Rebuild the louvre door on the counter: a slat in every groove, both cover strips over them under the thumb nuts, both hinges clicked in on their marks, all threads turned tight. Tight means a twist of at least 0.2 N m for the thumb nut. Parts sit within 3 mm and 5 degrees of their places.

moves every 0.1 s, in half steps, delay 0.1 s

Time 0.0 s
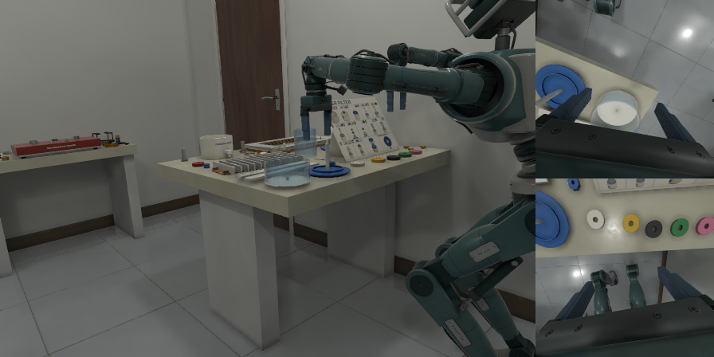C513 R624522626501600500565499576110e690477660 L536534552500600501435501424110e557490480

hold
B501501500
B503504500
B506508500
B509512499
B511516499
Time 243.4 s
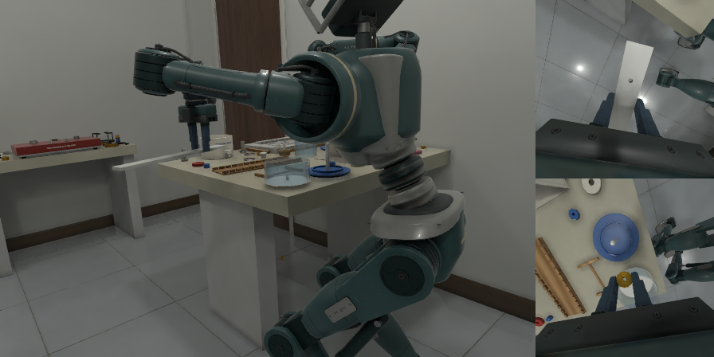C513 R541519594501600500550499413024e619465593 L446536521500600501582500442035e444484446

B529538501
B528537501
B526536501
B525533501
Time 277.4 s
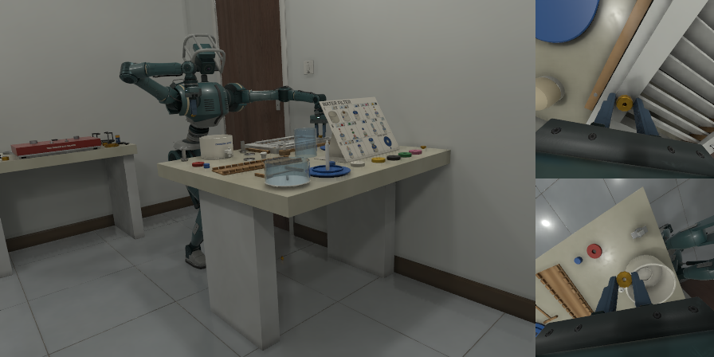C513 R406519713499600500460499591024e332464722 L572566805500600499410501545033e524501863

L500500500499398501500e499496499
L500500500500416500500
L500500500500450500500
hold
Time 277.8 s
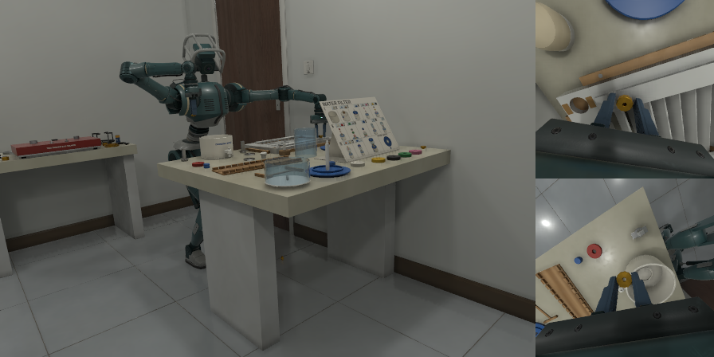C513 R406519713499600500460499591024e332464722 L572566804500600498402500480033e524500863

hold
hold
L500500500500532500467
L500500500500566500500
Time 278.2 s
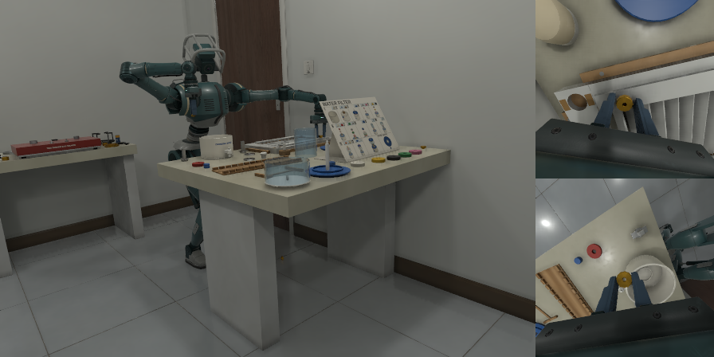C513 R406519713499600500460499591024e332464722 L572566805500600498402499478032e524501863

L500500500501594499500
Re499500501 L500500500501608499500e500498497
L500500500500614500500
L500500500500614500500
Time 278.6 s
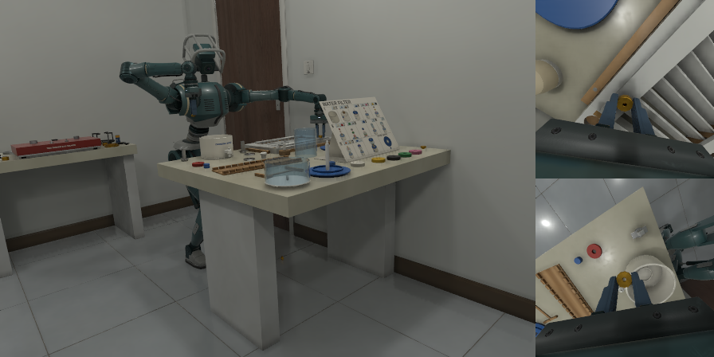C513 R406519713499600500460499591024e332464722 L572566805500600499411501545024e524501863

L500500500500616500500
L500500500500614500500e501500501
L500500500500616500500
L500500500500616500500
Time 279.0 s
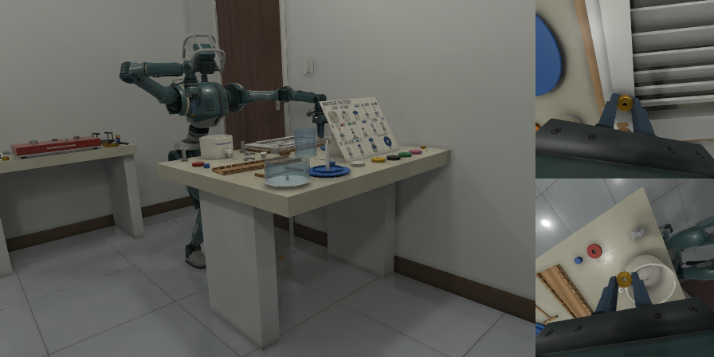C513 R406519713499600500460499591024e332464722 L572566805500600499472501596024e524502863

L500500500500616500500e501498501
L500500500500614500500
L500500500500614500500
L500500500499616499500
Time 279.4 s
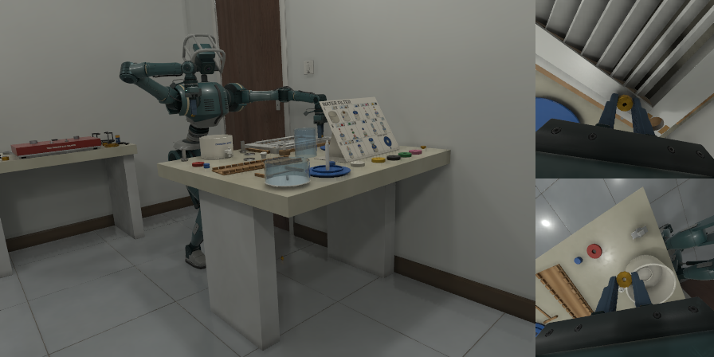C513 R406519713499600500460499591024e332464722 L572566805500600499552501585024e524502863

L500500500499616499500e501496504
L500500500500616500500
L500500500500616500500
L500500500500614500500
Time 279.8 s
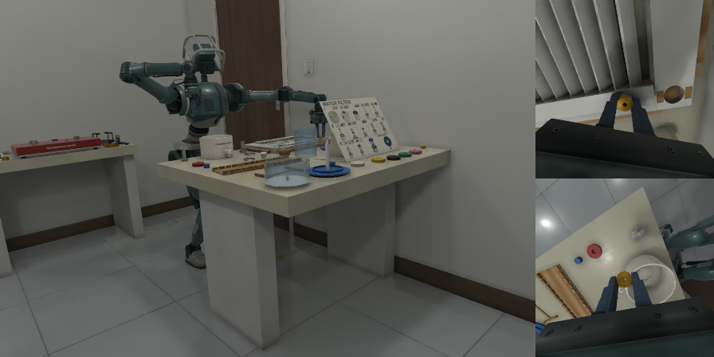C513 R406519713499600500460499591024e332464722 L572566805500600498598501519024e524502863

L500500500500616500500
L500500500500616500500e499498501
L500500500499616499500
L500500500499614499500
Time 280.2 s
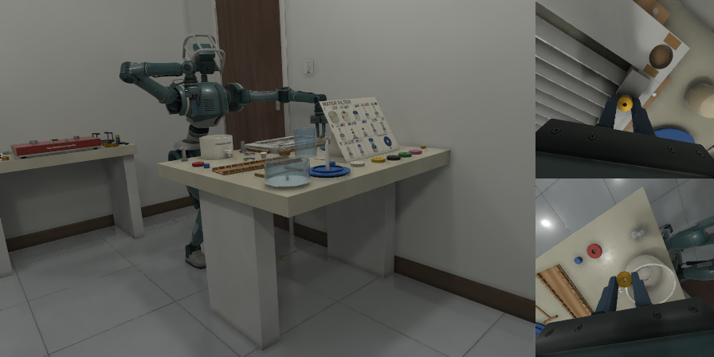C513 R406519713499600500460499591024e332464722 L572566805499600499580500440024e524503863

L500500500499614499500
L500500500499616499500e501496501
L500500500499616499500
L500500500499614499500
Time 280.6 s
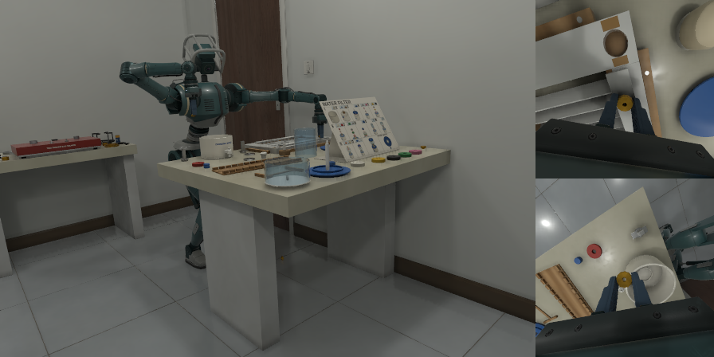C513 R406519713499600500460499591024e332464722 L572566805500600499510499401024e524503863

L500500500499602499500
L500500500500578500510
L500500500500516500509
L500500500500454500500e500494500
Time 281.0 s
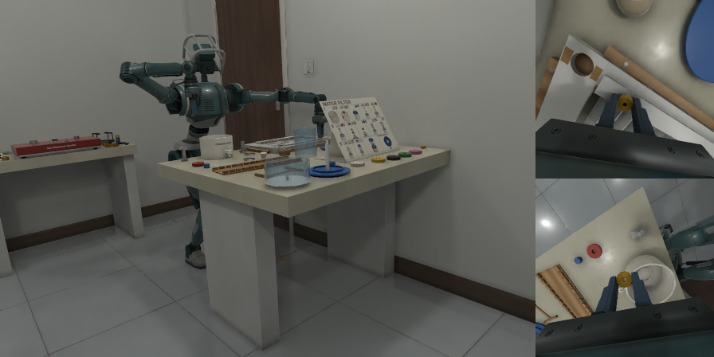C513 R406519713499600500460499591024e332464722 L572566805500600499449499414030e524504863

L500500500500412500500
L500500500500394500500
L499500499500386500500
L500500500500384500500e500494500
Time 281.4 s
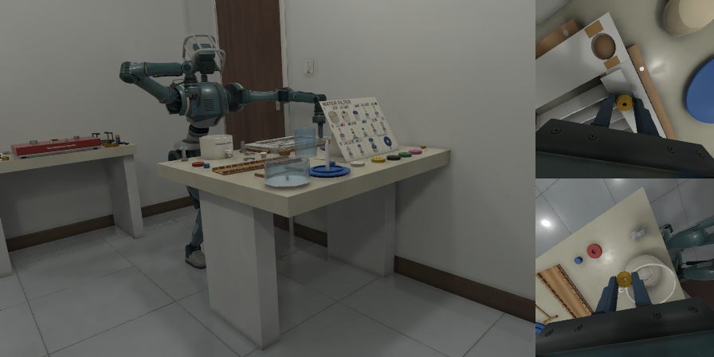C513 R406519713499600500460499591024e332464722 L572566805500600499510499401033e524503863

L500500500500384500500
L500500500500384500500
L500502500499386501500
L500500500500386500500e500496503
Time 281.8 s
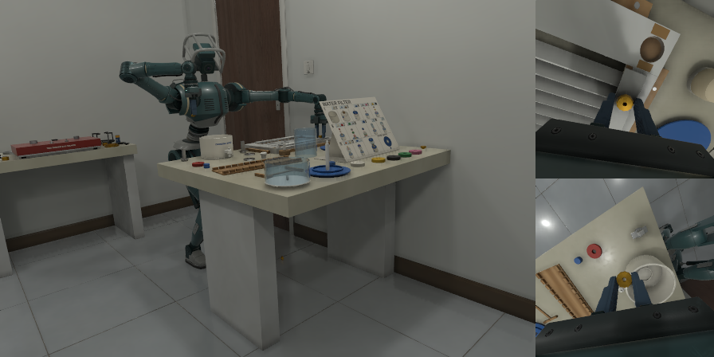C513 R406519713499600500460499591024e332464722 L572566804500600499581499441033e524503863

L501500501500384500500
L500498500500384500500
L500498500499386501500e501498499
L500500500499384501500
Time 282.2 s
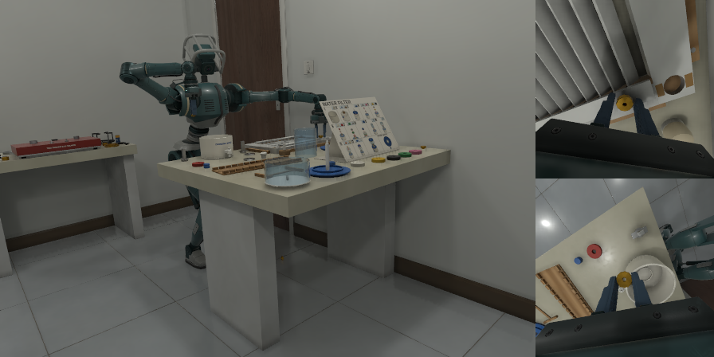C513 R406519712499600500460499591024e332465722 L572566805500600499598500519033e524503863

L500500500500384500500
L500502500501386501500e500496497
L499500499501386501500
L500498500500384500500
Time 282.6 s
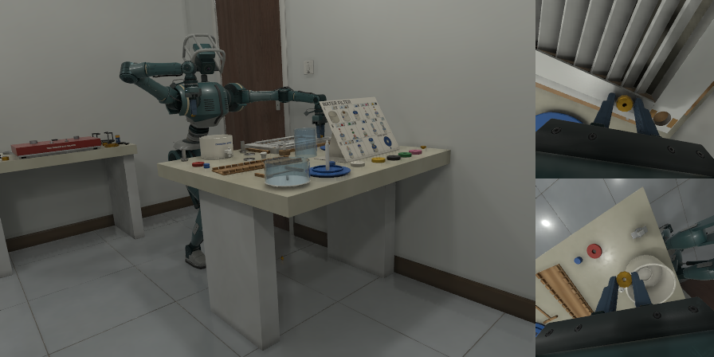C513 R406519713499600500460499591024e332464722 L572566805500600499553501585033e524502863

L500500500500384500500e500496503
L501502501500384500500
L500500500500386500500
L500500500500386500500e501498501
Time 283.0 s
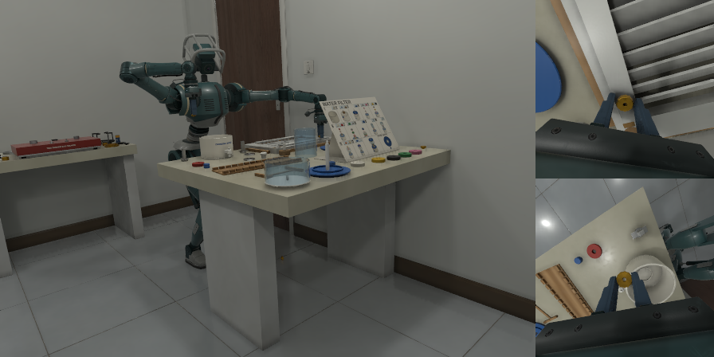C513 R406519713499600500460499591024e332464722 L572566805500600499472501596033e524502863

L500500500500384500500
L500500500499384501500
L500500500499386501500e501496501
L500500500500388500500
